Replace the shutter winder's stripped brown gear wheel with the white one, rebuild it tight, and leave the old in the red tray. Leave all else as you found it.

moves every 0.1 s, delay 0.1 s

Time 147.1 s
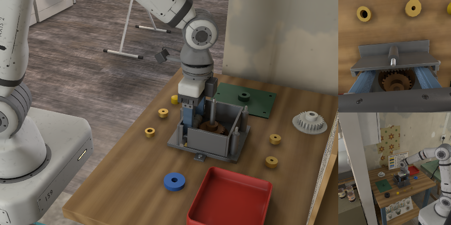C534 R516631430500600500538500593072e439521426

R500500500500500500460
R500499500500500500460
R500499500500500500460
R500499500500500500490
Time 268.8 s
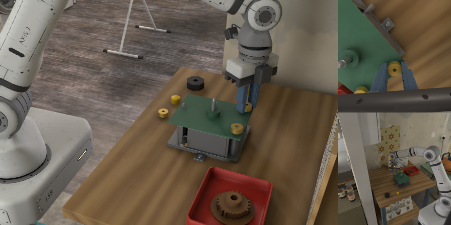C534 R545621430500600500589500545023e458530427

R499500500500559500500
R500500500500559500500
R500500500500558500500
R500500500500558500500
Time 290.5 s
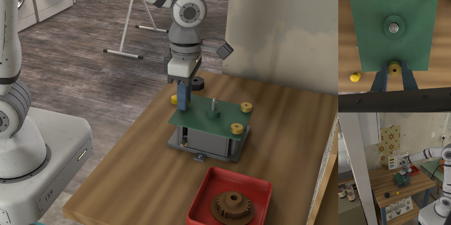C534 R509620433500600500451500413023e428518426

R499501500499561500500
R499501500499561500500
R499501500500561500500
R500501500500562500500
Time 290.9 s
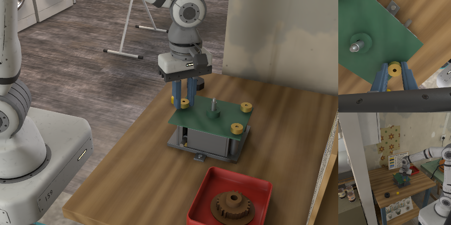C534 R509620433500600500404500472023e428518426

R500501500500562501500
R500501500500561501500
R500501500500561500500
R500501500500561500500
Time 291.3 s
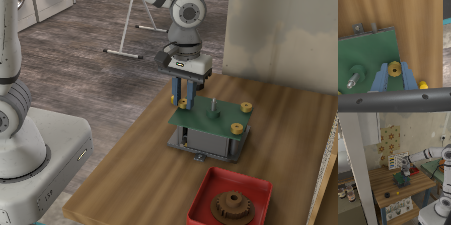C534 R509620433500600500418500557023e428518426

R500501500500562500500
R500501500500562500500
R500501500500561500500
R501501500500561500500
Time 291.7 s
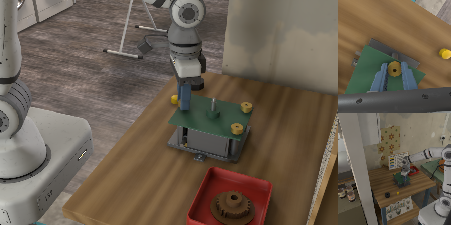C534 R509621433500600500492500600023e428518426

R501501500500561500500
R501501500500562500500
R501501500500562500500
R501501499500561500500
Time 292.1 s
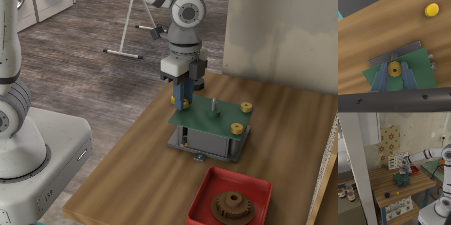C534 R509621433500600500572500569023e428518426

R501501499500561500500
R501501499500561500500
R500501499500561500500
R500501499500562500500
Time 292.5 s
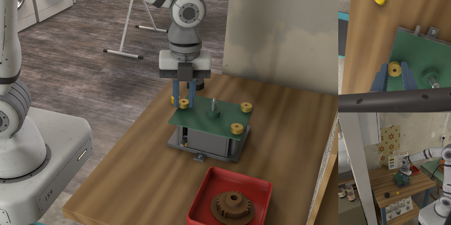C534 R509621433500600500599500488023e428518426

R500501499500562500500
R500501499500561500500
R500501499500557500500
R500501499500537500500
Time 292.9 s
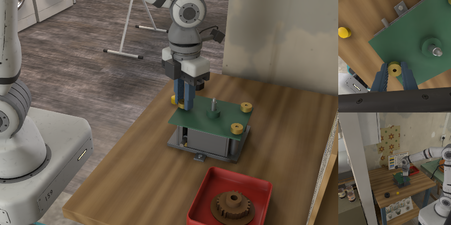C534 R509621433500600500554500416023e428518426

R500501499500515500500
hold
hold
R500500500500500500500
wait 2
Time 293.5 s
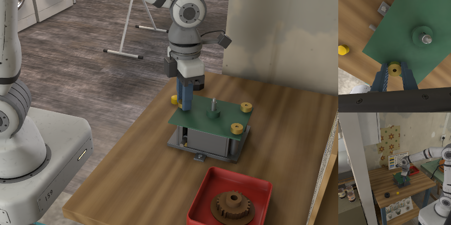C534 R509621433500600500533500406023e428518426

hold
R500500500500500500511
hold
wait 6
R500500500500498500500
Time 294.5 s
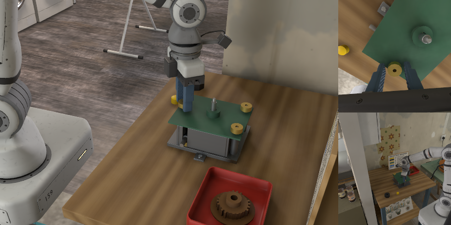C534 R509621433500600500533500406034e428518426

R500500500500480500500
R499501499500458500500
R499501499500445500500
R500500500500442500500
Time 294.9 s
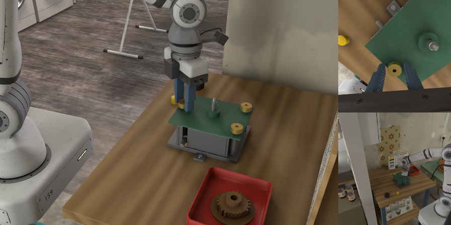C534 R509621433500600500559500419034e428518426

R500499500500442500500
R500499500500442500500
R500500500500441500500
R500500500500441500500
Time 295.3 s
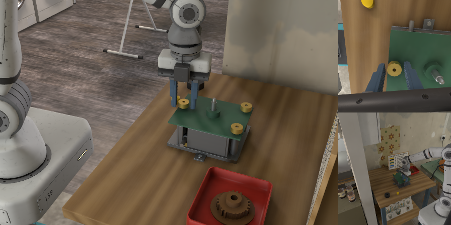C534 R509621433501600500599499490034e428518426

R500500500500442500500
R500499500500442500500
R500500500500442501500
R500500500500442501500
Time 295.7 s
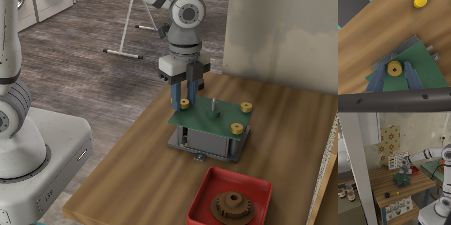C534 R509621433501600500573499568034e428518426

R500500500500441500500
R499499500500441500500
R499499500500442500500
R500500500500442500500
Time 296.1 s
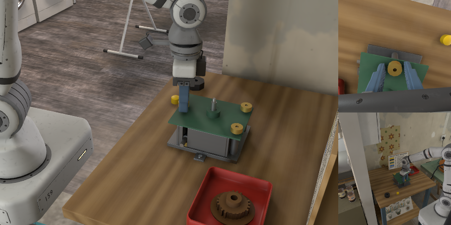C534 R509621433500600500498500600034e428518426

R500500500500442500500
R500500500500442500500
R500500500500441500500
R500500500500441500500
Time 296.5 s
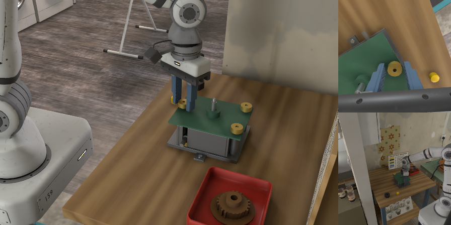C534 R509621433500600500424500565034e428518426

R500499500500442500500
R500499500500442500500
R500499500500442500500
R500500500500442500500
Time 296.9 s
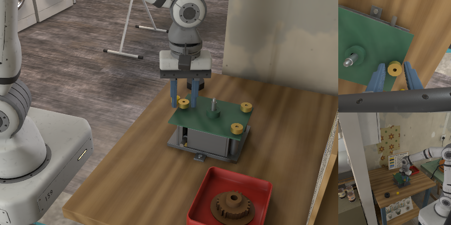C534 R509621433500600500401500486034e428518426

R500500500500441500500
R500500500500443500500
R500500500500461500500
R500500500500483500500
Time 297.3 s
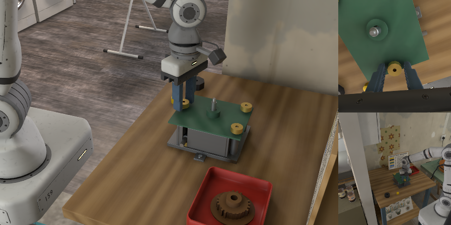C534 R509621433500600500444500417034e428518426

hold
hold
R500499500500500500466
hold
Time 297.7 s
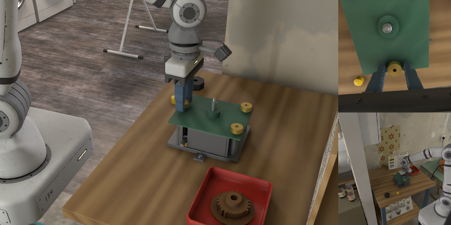C534 R509621433500600500458500409034e428518426

hold
hold
R500500500500502500500
R500500500500520500500
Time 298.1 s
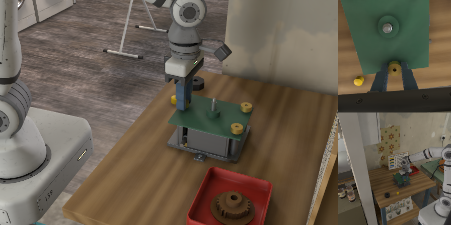C534 R509620433500600500458500409023e428518426

R500500500500542500500
R500500500500554500500
R500500500500557500500
R500500500500558500500
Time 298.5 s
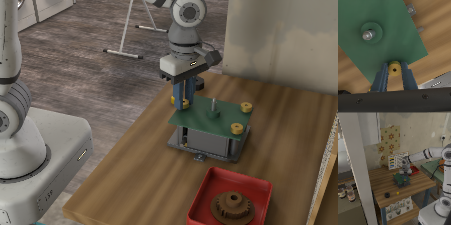C534 R509620433500600500420500440023e428518426

R500500500500559500500
R500500500500559500500
R500500500500559500500
R500500500500558500500
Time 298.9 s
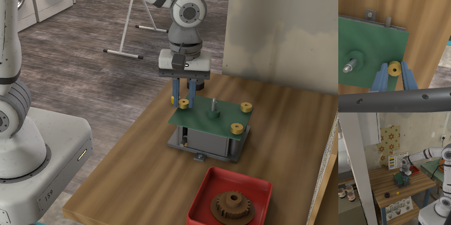C534 R509620433500600500402500521023e428518426

R500500500500558500500
R500500500500558500500
R500500500500559500500
R501500500500559500500
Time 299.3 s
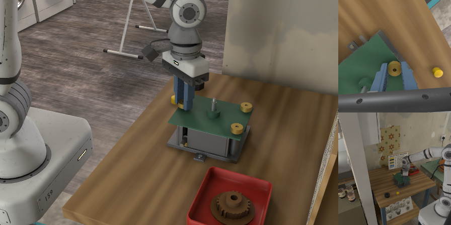C534 R509621433500600500450500587023e428518426

R501500500500558500500
R501500500500558500500
R501500500500559500500
R501500499500559500500
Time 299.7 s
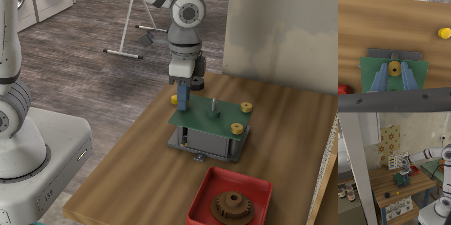C534 R509621433500600500532500595023e428518426

R501500499500558500500
R501500499500558500500
R500500499500558500500
R500500499500559500500
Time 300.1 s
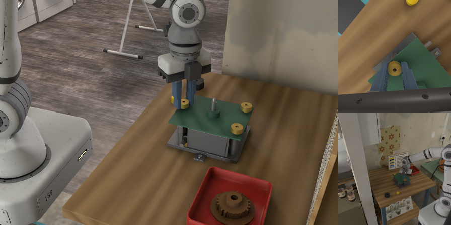C534 R509621433500600500592499539023e428518426

R500500499500559500500
R500500499500558500500
R500500499500558500500
R500500499500559500500
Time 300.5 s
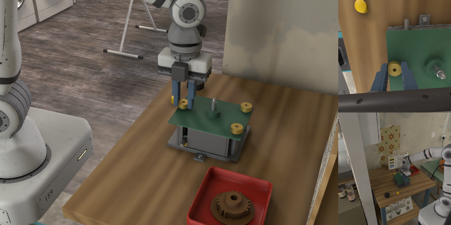C534 R509621433501600500585500448023e428518426

R500500499500557500500
R500500499500539500500
R500500499500517500500
hold
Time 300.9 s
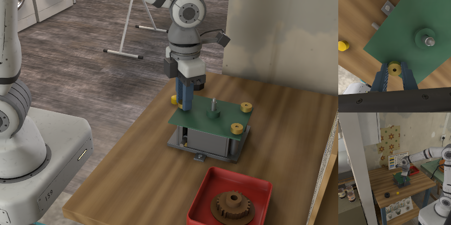C534 R509621433501600500537500407023e428518426

hold
R500500499500500500511
hold
hold
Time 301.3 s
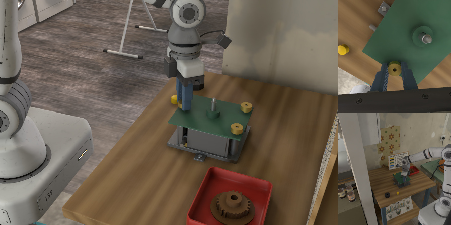C534 R509621433501600500533500406023e428518426

hold
R500500500500498500500
R500500500500480500500
R500500500500458500500
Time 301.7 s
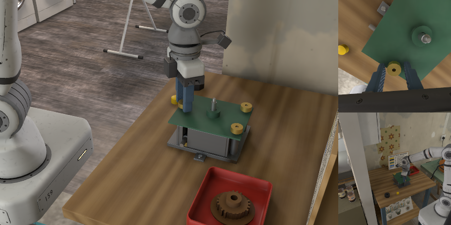C534 R509621433501600500534500406034e428518426

R499500501500445500500
R499500501500442500500
R500500500500442500500
R500500500500442500500
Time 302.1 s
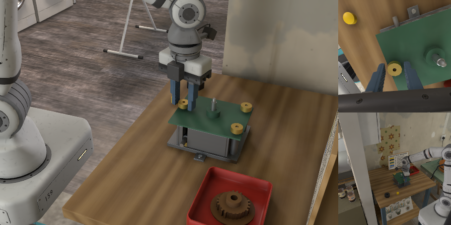C534 R509621433501600500587500450034e428518426

R500500500500442500500
R500499500500441500500
R500499500500441500500
R500500500500442500500
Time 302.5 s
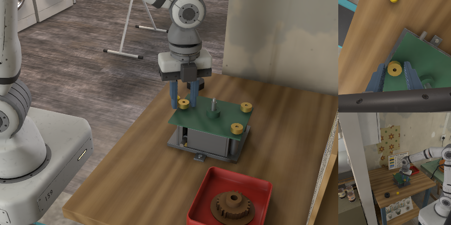C534 R509621433501600500595499532034e428518426

R500500500500442500500
R500500500500442500500
R500500500500442500500
R500500500500441500500
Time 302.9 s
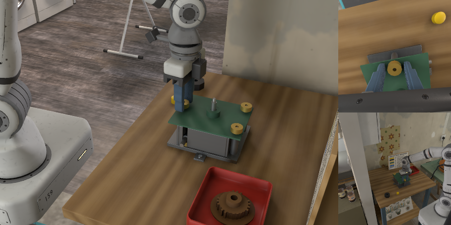C534 R509621433500600500539499592034e428518426

R500500500500441500500
R500500500500442500500
R499499500500442500500
R500499500500442500500
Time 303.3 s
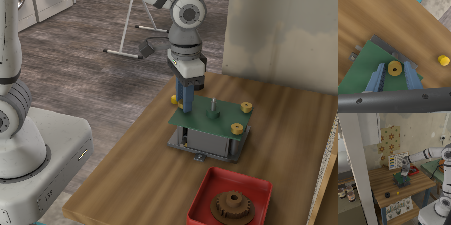C534 R509621433500600500457500590034e428518426

R500500499500442500500
R500500499500441500500
R500500500500441500500
R500500500500442500500
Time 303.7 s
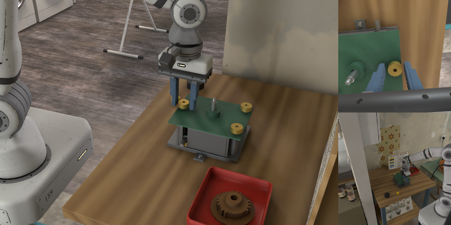C534 R509621433500600500404500528034e428518426

R500500500500442500500
R500500500500442500500
R500499500500441500500
R500500500500443500500
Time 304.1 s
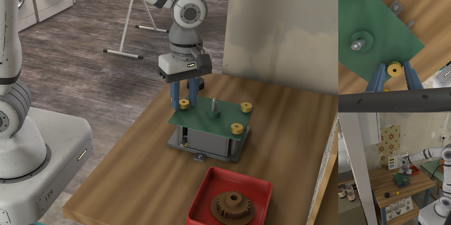C534 R509621433500600500415499447034e428518426

R500500500500461500500
R500500500500483500500
hold
hold
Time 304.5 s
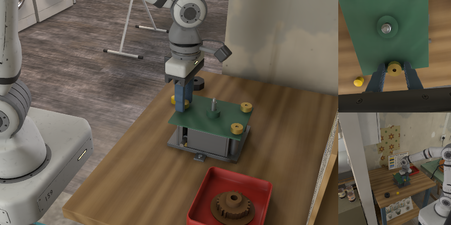C534 R509621433500600499457499410034e428518426

R500500500501501500466
hold
R499500500500500500500
hold
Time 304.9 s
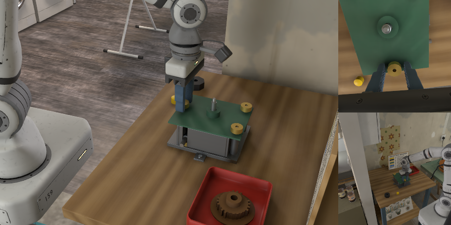C534 R509621433500600500457500410031e429518426

hold
hold
R499499500500502500500
R499499500500519500500
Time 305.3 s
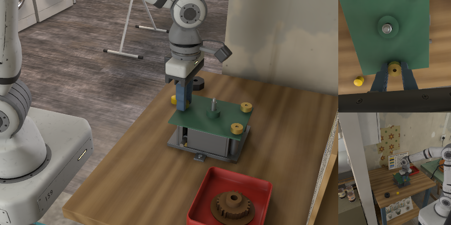C534 R509621433500600500457500410023e428518426

R499500500500541500500
R499500500500555500500
R499500500499558500500
R499500500499558500500
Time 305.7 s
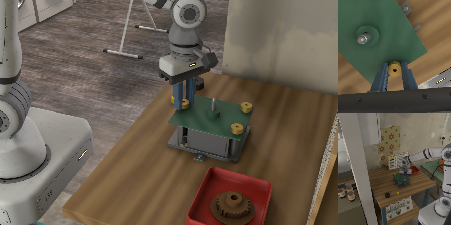C534 R509621433500600500414500449023e428518426

R500500500500558500500
R500500500500559500500
R500500500500559500500
R500500500500558500500
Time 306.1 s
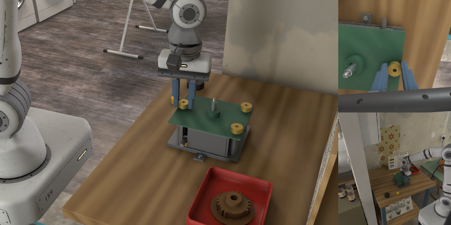C534 R509621433500600500409500541023e428518426

R500500500500558500500
R500500500500559500500
R501500500500559500500
R501500500500558500500
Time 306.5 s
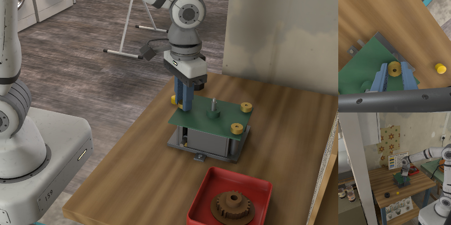C534 R509621433500600500460500592023e428518426

R501500500500558500500
R501500500500559500500
R501500500500559500500
R501500499500558500500
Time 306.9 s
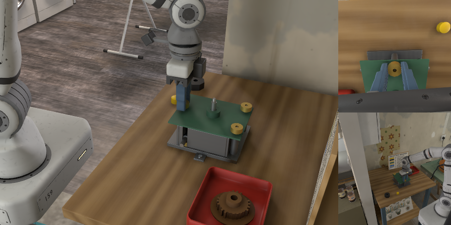C534 R509621433500600500542500591023e428518426

R501500499500558500500
R501500499500558500500
R501500499500559500500
R500500499500559500500
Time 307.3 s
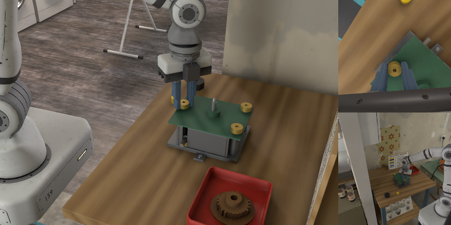C534 R509621433500600500596500529023e428518426

R500499499500558500500
R500499499500558500500
R500500499500559500500
R500500499500559500500
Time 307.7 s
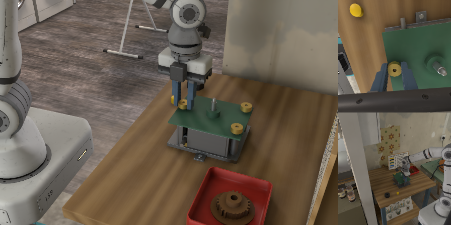C534 R509621433500600500585500447023e428518426

R500500499500557500500
R499500499500539500500
R499499499500517500500
hold
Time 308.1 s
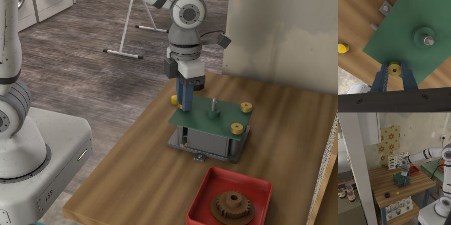C534 R509621433500600500535500406023e428518426

hold
R500500500500500500500
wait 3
R500500500500500500511
hold
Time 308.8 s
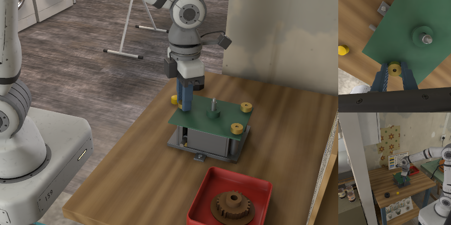C534 R509621433500600500533500406023e428518426

hold
hold
R499499500500499500500
R499499500500484500500
